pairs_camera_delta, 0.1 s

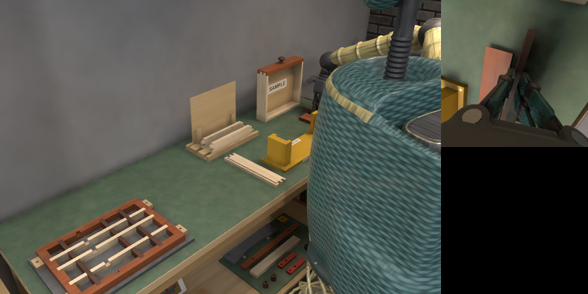R 458 -172 1923, -13 92 37, 73 -16 66, 11. Base. Camera 876, -2 -86 -51

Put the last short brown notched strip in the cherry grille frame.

position x=-17 y=-22 z=-27 rotation rx=+0.1 ry=-3.3 rz=-2.1 grip=-11
